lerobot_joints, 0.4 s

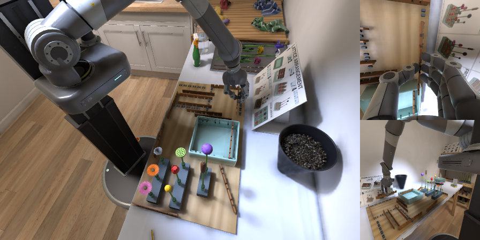R joints -76 69 -30 85 40 28 -6, 472 518 119, 24 10 -97, 89 37 26, 0, tips 0 -13 176, 30 11 178, 0 11 178, -30 11 178. Torso joints 927. Base. Camera 682 -148 835, -42 42 -80, 79 60 -10
{"j1.pos": -75.8, "j2.pos": 69.5, "j3.pos": -30.0, "j4.pos": 85.2, "j5.pos": 40.4, "j6.pos": 27.5, "j7.pos": -5.5, "grip.pos": 0, "thumb_x.pos": 0.0, "thumb_y.pos": -12.9, "thumb_z.pos": 175.5, "index_x.pos": 30.3, "index_y.pos": 10.7, "index_z.pos": 178.0, "middle_x.pos": 0.0, "middle_y.pos": 10.9, "middle_z.pos": 178.0, "ring_x.pos": -30.3, "ring_y.pos": 11.1, "ring_z.pos": 177.6, "t1.pos": 926.9, "forward.pos": 0.0, "left.pos": 0.0, "turn_left.pos": 0.0}

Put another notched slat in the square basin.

{"j1.pos": -66.5, "j2.pos": 61.2, "j3.pos": -24.0, "j4.pos": 97.0, "j5.pos": 44.0, "j6.pos": 20.1, "j7.pos": -17.3, "grip.pos": 0, "thumb_x.pos": 0.0, "thumb_y.pos": -4.3, "thumb_z.pos": 171.6, "index_x.pos": 30.3, "index_y.pos": 5.9, "index_z.pos": 176.6, "middle_x.pos": 0.0, "middle_y.pos": 6.7, "middle_z.pos": 176.5, "ring_x.pos": -30.3, "ring_y.pos": 6.3, "ring_z.pos": 175.8, "t1.pos": 927.0, "forward.pos": 0.1, "left.pos": 0.0, "turn_left.pos": 0.0}
